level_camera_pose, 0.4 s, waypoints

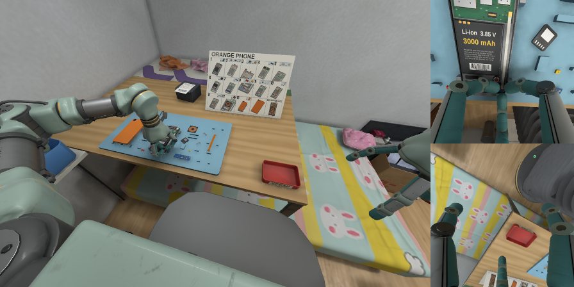R 377 303 141, 0 100 0, -97 0 26, 142, tips 0 -82 147, 71 41 147, -71 41 147. L -216 474 382, 2 100 -1, 94 -2 35, 11, tips 0 13 132, 12 -7 132, -12 -7 132. Base. Camera 500, 0 75 66, 100 0 0
R594576285500600500403500526142t500500500i500500500m500500500 L446618346502600499594498535011t500500500i500500500m500500500 B500500500

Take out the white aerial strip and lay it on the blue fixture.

L446619346502600499594498535012i499500500
